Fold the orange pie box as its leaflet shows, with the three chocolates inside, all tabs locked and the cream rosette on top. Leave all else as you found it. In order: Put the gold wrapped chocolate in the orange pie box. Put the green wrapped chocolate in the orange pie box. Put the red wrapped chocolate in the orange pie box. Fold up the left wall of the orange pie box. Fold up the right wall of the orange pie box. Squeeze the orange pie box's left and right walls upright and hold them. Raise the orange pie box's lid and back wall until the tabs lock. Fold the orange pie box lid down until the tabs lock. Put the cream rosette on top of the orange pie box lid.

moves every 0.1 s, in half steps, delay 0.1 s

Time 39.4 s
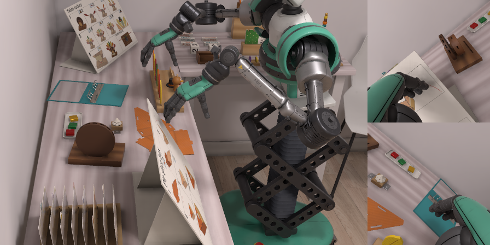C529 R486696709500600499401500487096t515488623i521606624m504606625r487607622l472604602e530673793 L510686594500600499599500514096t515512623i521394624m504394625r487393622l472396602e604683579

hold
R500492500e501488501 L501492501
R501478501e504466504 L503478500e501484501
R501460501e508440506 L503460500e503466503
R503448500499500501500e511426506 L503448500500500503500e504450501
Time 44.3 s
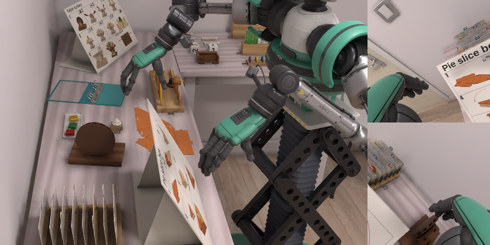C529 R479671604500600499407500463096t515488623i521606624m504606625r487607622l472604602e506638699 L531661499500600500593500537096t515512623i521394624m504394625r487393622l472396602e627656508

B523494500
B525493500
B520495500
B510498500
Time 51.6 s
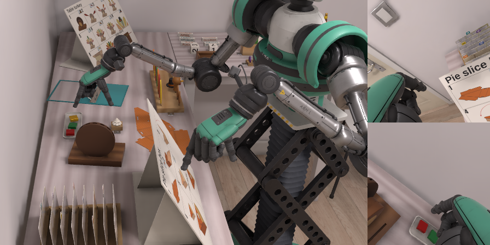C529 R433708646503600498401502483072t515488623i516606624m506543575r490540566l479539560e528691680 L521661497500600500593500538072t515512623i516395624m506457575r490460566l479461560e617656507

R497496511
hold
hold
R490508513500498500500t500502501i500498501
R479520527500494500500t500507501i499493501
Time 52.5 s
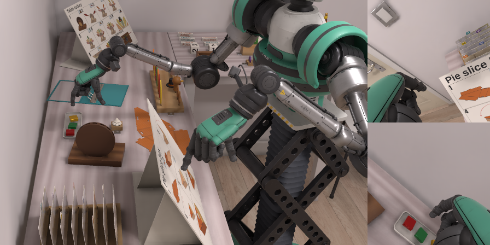C529 R426713655501600500402501478056t515498625i515594625m506543575r490540566l479539560e526690685 L521661497500600500593500538072t515512623i516395624m506457575r490460566l479461560e617656507

R449552567500488503500t500501497i501488483
R454544559501490501500t500504493i501491488
R466534545501492501500t500510486i500497494
R474522531t500511484i500498499
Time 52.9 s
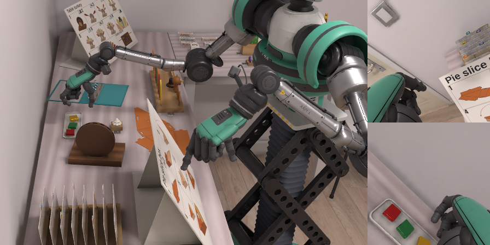C529 R416724668500600500405500470040t516505623i516578609m506543575r490540566l479539560e521686689 L521661497500600499593500538072t515512623i516395624m506457575r490460566l479461560e617656507

R489512517t500509489
Rt500503503i501493499m500500498r500500499l500500499
Rt500497503i500499500m500500499r501500500
Rt500499499i500499500r501500500
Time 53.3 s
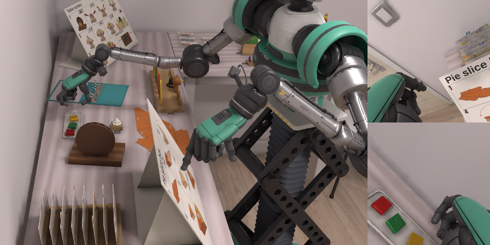C529 R413727672500600500405500468027t516517610i516575608m506543574r490540566l479539560e518683690 L521661497500600500593500537072t515512623i516395624m506457575r490460566l479461560e617656507

Rt500508494i500496499m500500499r500500499l500501499
R499510499500498500500t500502495i500502500m500500501r499500500l500500501
R496524501500494500500t501501497
R493540504500492500500l500500501
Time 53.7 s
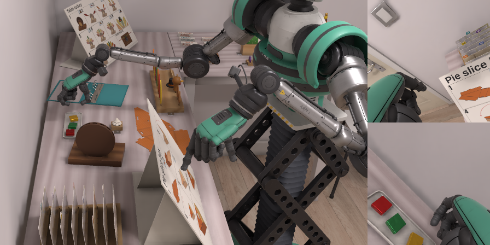C529 R413728672500600500405500468022t516520608i517571607m506543573r490540565l479539559e518683690 L521661497500600500593500538072t515512623i516395624m506457575r490460566l479461560e617656507

R493550507500492500500
R494550506500492500500
R496540504
R496528501
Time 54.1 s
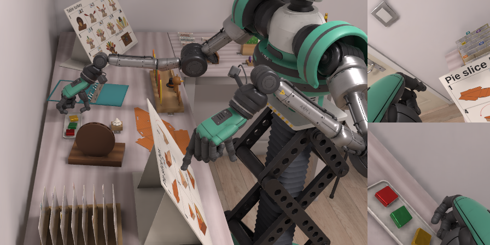C529 R412737673500600500407500463026t517518607i516575607m506543574r490540566l478539560e516682689 L521661497500600499593500538072t515512623i516395624m506457575r490460566l479461560e617656507

R500526500500498500500
R500520500
hold
hold
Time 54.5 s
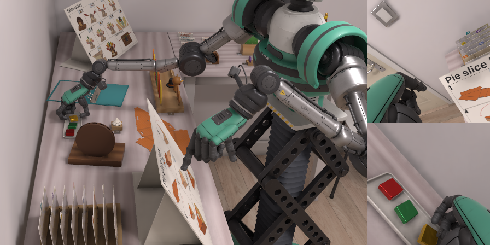C529 R411742673500600500408500461026t517518606i516575607m506543574r490540566l478539560e515680688 L521661497500600500593500537072t515512623i516395624m506457575r490460566l479461560e617656507

Rt499500500
hold
Rt500503500i500497500
R501502501t500505500i500495500
hold
R499500501i501495500
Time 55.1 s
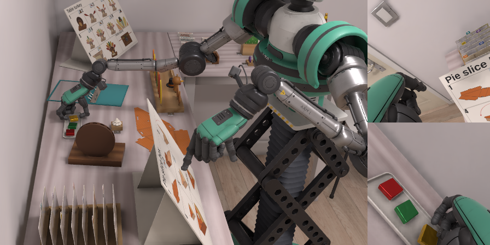C529 R411742673500600500408500461024t516520606i517573607m506543574r490540566l478539560e515680688 L521661497500600500593500538072t515512623i516395624m506457575r490460566l479461560e617656507

Ri501495500
Ri501495500
Rt500496500i500495500
Ri500495500
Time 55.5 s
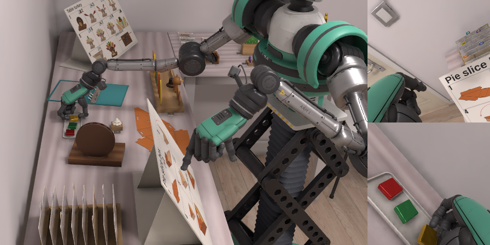C529 R411742673500600500408500461017t516523606i518567607m506543574r490540566l478539560e515680688 L521661497500600500593500538072t515512623i516395624m506457575r490460566l479461560e617656507

Ri500495500
Ri501495500
Ri501495500
Ri500499500
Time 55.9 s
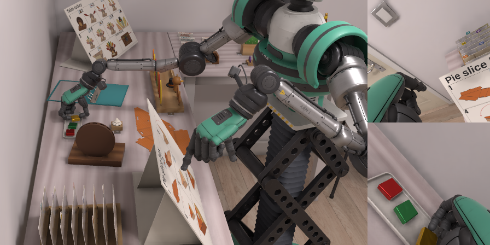C529 R411742673500600500408500461018t517519606i518562608m506543574r490540566l478539560e515680688 L521661497500600500593500538072t515512623i516395624m506457575r490460566l479461560e617656507

R500498500t500503500i500499499m500500498r500500499l501500499
R503488500t500505499i500498498m500500497r500500497l501500497
R504476499m500500497
R513462496t501504499i501495498m500500497r500500497
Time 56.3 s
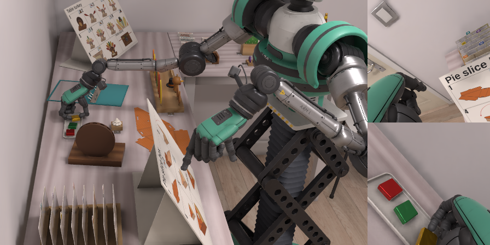C529 R411741673500600500408500461016t516521606i518561608m506543573r490540565l479539559e515681688 L521661497500600500593500538072t515512623i516395624m506457575r490460566l479461560e617656507

R523454492t500503499m500500497r500500497l501500497
R543438486m500500497
R560430481t499502499m500500497r500500497
R581440474m500500497r500501497l500501498
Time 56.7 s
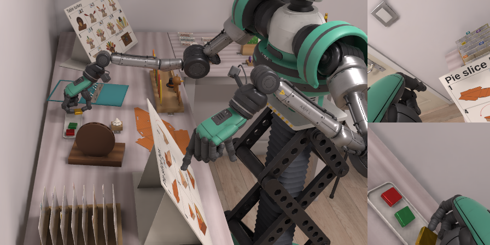C529 R415732672500600500408500461015t517523607i518562608m506543569r490540561l479539555e520685691 L521661497500600500593500538072t515512623i516395624m506457575r490460566l479461560e617656507

R596460467
R609480463499498499500m500501498l500501498e586544508
R612494463
R613502461m500501498r500501499l500501499
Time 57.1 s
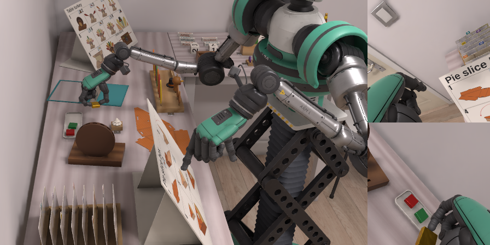C529 R433722666499600500408499461015t517523607i518562608m506544566r490541559l479540553e535693695 L521661497500600500593500538072t515512623i516395624m506457575r490460566l479461560e617656507

R613502461
R613502461500498497500
R613504461
R612508463
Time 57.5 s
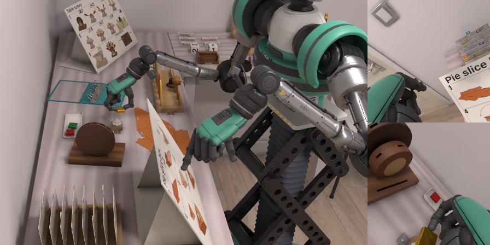C529 R456722659499600500408499461016t517523607i518562608m506545564r490542558l478541552e554699696 L521661497500600500593500537072t515512623i516395624m506457575r490460566l479461560e617656507

R611512464e593498515
R599526467499498499500e585490529
R585538472e578486525
R561540479e561490510
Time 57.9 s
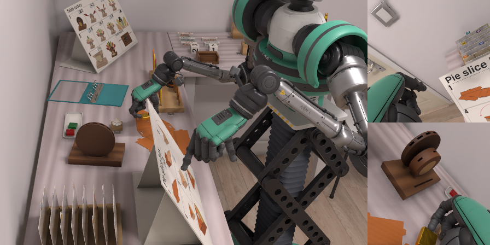C529 R478725653499600500408499461016t517523607i518562608m506545564r490542558l478541552e572699699 L521661497500600500593500537072t515512623i516395624m506457575r490460566l479461560e617656507

R541530485
R520518492
hold
hold
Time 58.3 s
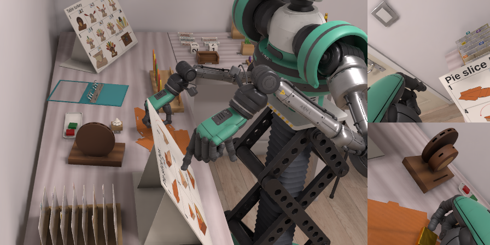C529 R487731649500600500408500460016t517523607i518562608m506545564r490542558l478541552e582697700 L521661497500600500593500538072t515512623i516395624m506457575r490460566l479461560e617656507

hold
R501520504
R504540507500502500500e508492514
R507548507e511492517
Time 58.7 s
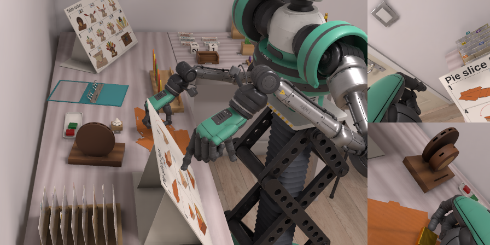C529 R487732650500600500408500460016t517523607i518562608m506545564r490542558l478541552e582697700 L521661497500600499593500538072t515512623i516395624m506457575r490460566l479461560e617656507

R506540506500504500500e510494510
R504534504e508498500
R501528501
R500516500
